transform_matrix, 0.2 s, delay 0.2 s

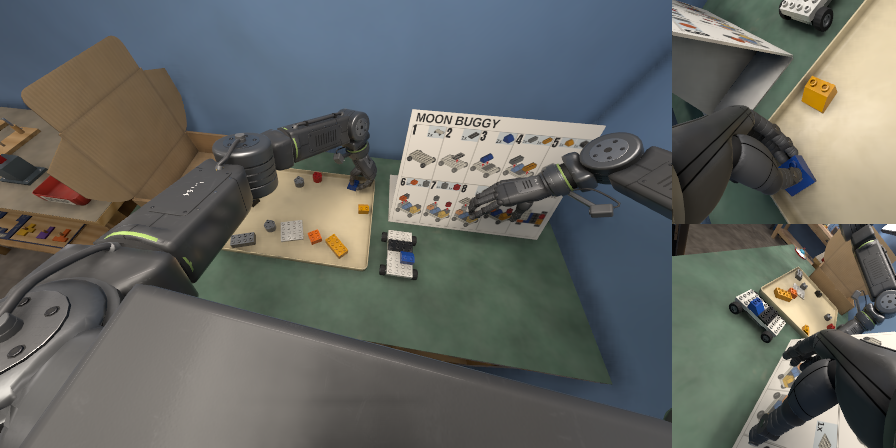R 489 -283 129, 0 0 -100, -11 99 0, 80, tips 13 -7 104, 18 85 106, 3 85 106, -11 86 102, -23 83 88. L 601 60 28, 3 33 -94, 9 94 33, 10, tips 13 -26 105, 20 -48 106, 5 -49 105, -8 -34 51, -18 -34 46. Camera 121 14 577, 50 12 -86, 23 -97 0
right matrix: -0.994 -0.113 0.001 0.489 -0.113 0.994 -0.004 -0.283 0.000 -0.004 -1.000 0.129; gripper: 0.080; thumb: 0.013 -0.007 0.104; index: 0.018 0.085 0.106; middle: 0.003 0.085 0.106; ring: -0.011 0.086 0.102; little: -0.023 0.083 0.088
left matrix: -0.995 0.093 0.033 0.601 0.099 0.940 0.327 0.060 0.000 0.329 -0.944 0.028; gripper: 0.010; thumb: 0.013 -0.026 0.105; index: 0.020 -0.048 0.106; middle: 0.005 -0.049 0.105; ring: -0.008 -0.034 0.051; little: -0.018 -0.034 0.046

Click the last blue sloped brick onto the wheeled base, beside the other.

right matrix: -0.994 -0.113 0.001 0.489 -0.113 0.994 -0.005 -0.283 0.000 -0.005 -1.000 0.129; thumb: 0.013 -0.007 0.105; index: 0.018 0.086 0.105; middle: 0.003 0.086 0.106; little: -0.023 0.085 0.087
left matrix: -0.961 0.261 0.094 0.569 0.278 0.906 0.319 0.063 -0.002 0.332 -0.943 0.052; gripper: 0.000; thumb: 0.015 -0.038 0.102; index: 0.019 -0.042 0.104; middle: 0.005 -0.045 0.104; ring: -0.008 -0.035 0.049; little: -0.018 -0.035 0.045
